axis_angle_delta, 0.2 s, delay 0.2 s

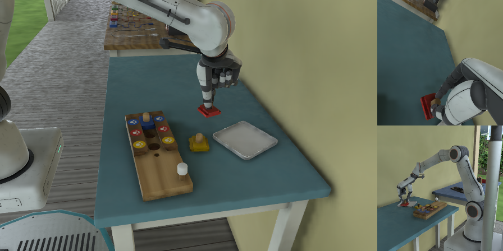R 656 65 89, 3 4 -100, 45 89 5, 4, tips 21 48 176, 22 83 178, 9 64 89, -14 60 80, -31 59 73. Base. Camera 445 -684 489, 16 83 -54, 98 -18 3

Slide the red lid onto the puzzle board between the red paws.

position: -6.2 -7.1 0.7; rotation: -0.05 0.15 -0.99 4.5; gripper: 0.0; thumb: 0.1 0.9 -0.2; index: 0.1 -0.9 -0.2; middle: 0.0 -0.1 0.0; ring: 0.0 0.0 0.0; little: 0.1 0.0 0.0
base: 0.0 0.0 0.0
